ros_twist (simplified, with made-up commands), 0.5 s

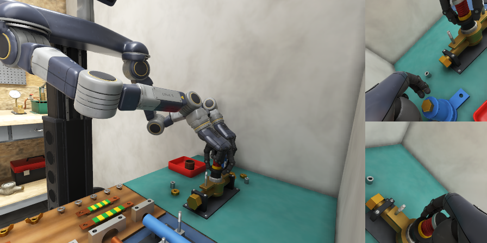R 544 142 102, 0 0 -100, 100 7 0, 41, tips 14 16 124, 23 72 126, 6 73 125, -10 43 56, -22 42 51. L 479 370 79, 0 0 -100, -95 33 0, 51, tips 15 -14 124, 24 -80 125, 6 -80 125, -10 -40 66, -21 -39 59. Base. Camera 757 -442 353, -52 84 -16, 84 53 5

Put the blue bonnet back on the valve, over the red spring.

right_twist: {linear: {x: 0.000, y: 0.000, z: -0.033}, angular: {x: 0.00, y: 0.00, z: 0.00}}
right_gripper: {position: 0.027}
right_thumb: {thumb_x: 0.000, thumb_y: 0.000, thumb_z: 0.000}
right_index: {index_x: 0.000, index_y: 0.000, index_z: 0.000}
right_middle: {middle_x: 0.000, middle_y: 0.000, middle_z: 0.000}
right_ring: {ring_x: 0.000, ring_y: 0.000, ring_z: 0.000}
right_little: {little_x: 0.000, little_y: 0.000, little_z: 0.000}
left_twist: {linear: {x: 0.001, y: -0.001, z: -0.034}, angular: {x: 0.00, y: 0.00, z: 0.00}}
left_gripper: {position: 0.051}
left_thumb: {thumb_x: 0.000, thumb_y: 0.000, thumb_z: 0.000}
left_index: {index_x: 0.000, index_y: 0.000, index_z: 0.000}
left_middle: {middle_x: 0.000, middle_y: 0.000, middle_z: 0.000}
left_ring: {ring_x: 0.000, ring_y: 0.000, ring_z: 0.000}
left_little: {little_x: 0.000, little_y: 0.000, little_z: 0.000}
cmd_vel: {linear: {x: 0.000, y: 0.000}, angular: {z: 0.000}}
